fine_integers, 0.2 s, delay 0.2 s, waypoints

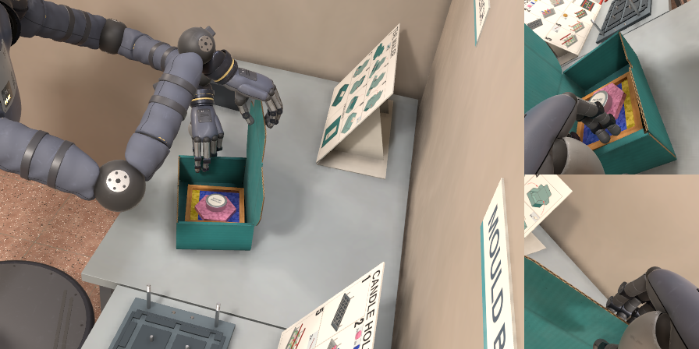R 658 -80 1059, 21 -1 -98, 98 -1 21, 21, tips 15 27 124, 21 64 125, 4 62 125, -13 66 121, -28 67 109. L 542 62 826, 2 -13 -99, -16 98 -14, 43, tips 15 -17 124, 24 -76 126, 6 -75 126, -9 -40 66, -21 -39 60. Base. Camera 467 -1247 1838, 14 77 -62, 99 -9 11
65808,-8040,105895,21242,20917,2200,2067,1511,2714,12420,2115,6354,12539,429,6207,12516,-1252,6590,12121,-2782,6688,10939,54192,6250,82614,-2594,31166,-2131,4280,1510,-1735,12426,2370,-7556,12571,617,-7474,12552,-943,-4028,6604,-2090,-3878,5979,0,0,0

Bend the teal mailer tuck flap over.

65879,-8001,105807,21239,20918,2201,695,1518,3380,12422,2115,5532,12547,429,5435,12518,-1252,5927,12123,-2792,5740,10940,54170,6181,82548,-2594,31167,-2131,2790,1515,-2377,12428,2370,-6534,12572,613,-6592,12553,-950,-4005,6565,-2068,-3870,5982,-1,0,-7
